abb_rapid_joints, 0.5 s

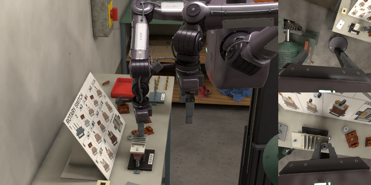R joints 95 9 -123 99 -57 0 -5, 399 -10 110, 1 0 -100, 6 -100 0, 24. L joints 28 139 -9 132 -76 48 121, 285 387 446, 0 0 -100, 0 -100 0, 110. Torso joints 882. Base. Camera 467 1434 1068, -4 -88 -47, -100 5 -2
T_ROB_R: MoveAbsJ [94.9,8.6,-122.7,98.7,-57.4,-0.2,-4.8], vmax, fine, tool0;
T_ROB_R: g_MoveTo 24.0;
T_ROB_L: MoveAbsJ [28.1,138.6,-9.4,131.7,-75.8,47.7,121.4], vmax, fine, tool0;
T_ROB_L: g_MoveTo 110.0;
Set_torso [881.9];
Set_base [0.0,0.0,0.0];

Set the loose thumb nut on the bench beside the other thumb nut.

T_ROB_R: MoveAbsJ [101.8,4.2,-130.0,100.2,-49.6,5.0,-45.5], vmax, fine, tool0;
T_ROB_R: g_MoveTo 0.1;
T_ROB_L: MoveAbsJ [28.1,138.8,-9.2,131.5,-75.9,48.0,121.1], vmax, fine, tool0;
Set_torso [880.2];
Set_base [0.2,0.1,0.0];
